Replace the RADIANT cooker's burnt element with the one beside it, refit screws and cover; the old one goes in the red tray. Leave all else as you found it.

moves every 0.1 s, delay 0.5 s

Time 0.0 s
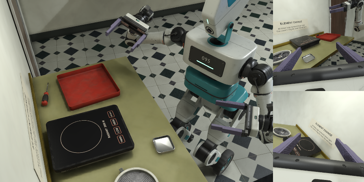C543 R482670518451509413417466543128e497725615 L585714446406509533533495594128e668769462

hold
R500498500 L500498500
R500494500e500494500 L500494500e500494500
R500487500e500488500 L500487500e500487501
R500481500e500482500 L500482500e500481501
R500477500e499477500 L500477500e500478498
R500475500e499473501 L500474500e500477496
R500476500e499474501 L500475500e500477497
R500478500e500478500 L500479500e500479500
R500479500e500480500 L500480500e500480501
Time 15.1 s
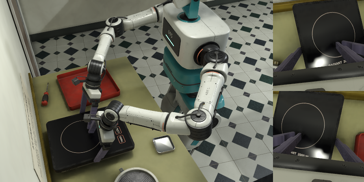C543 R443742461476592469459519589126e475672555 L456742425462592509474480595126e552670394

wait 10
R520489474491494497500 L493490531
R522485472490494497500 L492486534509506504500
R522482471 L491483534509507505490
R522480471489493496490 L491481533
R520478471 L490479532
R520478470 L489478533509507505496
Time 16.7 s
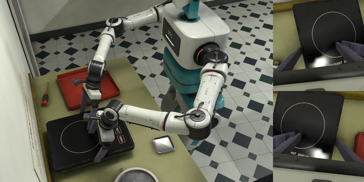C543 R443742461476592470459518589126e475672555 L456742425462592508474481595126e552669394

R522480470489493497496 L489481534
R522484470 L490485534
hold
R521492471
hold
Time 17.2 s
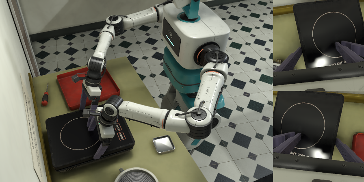C543 R443736461476592470459518589124e475669555 L456736425462592507473482595124e552667394

hold
hold
hold
hold
hold
hold
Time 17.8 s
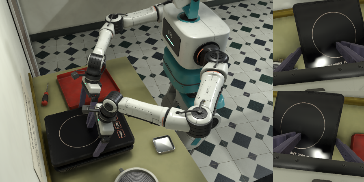C543 R443733461476592470459518590127e475667555 L456733425462592507473482595127e552666394

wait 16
R521493473 L491493533
R519493478 L491493537
R517494485 L490493543509506505500
R516494493490492497500 L490494551509505505500
R516493499490491497500 L490494557
R515492507490491496500 L490493565510505505500
R513493514490490496500 L490493571510504505500
R513494517490490497500 L490493574509504505500e474501514
R513494518491490497500 L490493574509504505504e474501515
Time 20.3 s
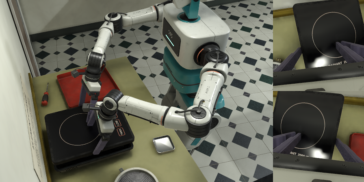C543 R442733466476592470458518589127e473667560 L456733430461592506472482594127e550666395

R513494518491490497500 L490492573510503505500e472502518
R513494517491490496500e503504541 L490493572510503504500
R512495518491490496500e505503539 L490492572510504505500
R512495518492490497500e507502538 L490491572510503505490
R513496519492490497500 L490492572509503505500
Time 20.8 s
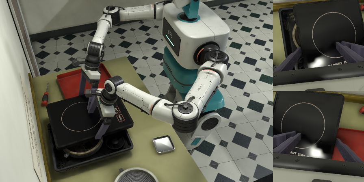C543 R440733487477592468453518587127e470668582 L455732452461592505468482593126e539666400

R512495518492490497500 L489491571509503505500
R512496519492490496500 L489492571510503506500
R512497519492490496500 L489492570510503506500
R512498519492490496500 L489491570510502506500
R512498518492490496500 L489491570510502506500
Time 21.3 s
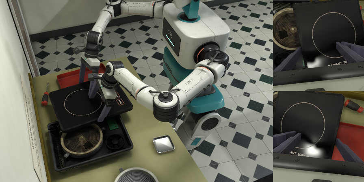C543 R437733511479592467448518584127e473667605 L454733476461592503462481591127e524665413

R513498518492490496500 L488491570510502506495
R513498518492490495500 L488492570509502506500
R513499517493490495500 L488493569509502506500
R513502514493490495500 L489495566510502506500
R515510502 L490503554
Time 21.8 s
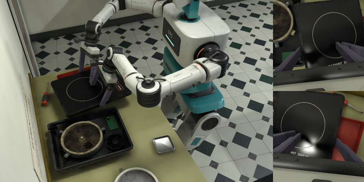C543 R434733534481592467444517581127e482668624 L453733501461592501457481588124e511667432

R517518490 L490511540
R518517480 L490510530
R518512476 L490504526e501506499
R519505474 L491498524
R519501474
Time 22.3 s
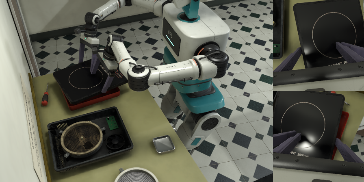C543 R432735555482592466440517578127e492668636 L452735523462593499452482586127e504669453

L491492523509504506500
hold
L490491523
hold
hold
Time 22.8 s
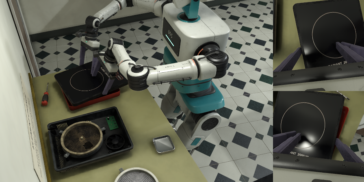C543 R432741557482593467440517578127e493670636 L452741524462593499453481586127e504671455

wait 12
R517503474492492495500 L490495524
R516506475491492495500 L490498524508504506500
R517508475 L490500524
R518508474e496504495 L490500523509504506500
R519507473e496503495 L491500523
R519505473 L491499523
R519503474492493495500
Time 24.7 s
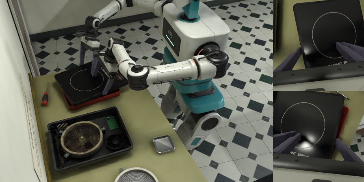C543 R431742557483593466439517578127e492671636 L452742525462593499452481586127e504672456

hold
hold
hold
hold
hold
